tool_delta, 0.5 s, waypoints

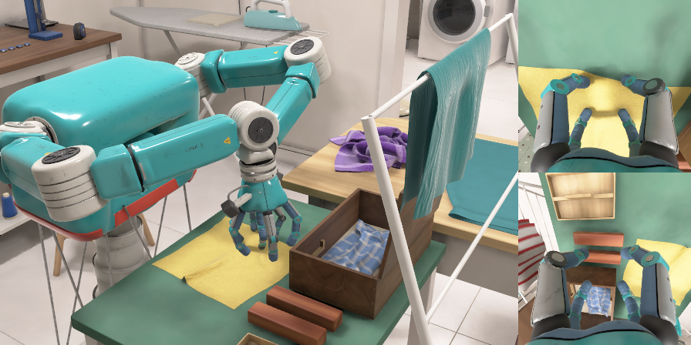R 8 568 889, 11 99 -8, -20 10 98, 62, tips 0 -38 123, 38 0 123, 0 38 123, -38 0 123. L -12 725 1172, 0 100 -1, 98 1 22, 63, tips 0 39 124, 36 0 123, 0 -38 123, -40 0 123. Base. Camera 737, -1 44 90, 100 1 0

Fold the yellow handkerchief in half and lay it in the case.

R500500500500500500499t500500500i500500500m500500500r500500500 L526526504500501499499t500499500i510500501m500500500r503500500 B500500500
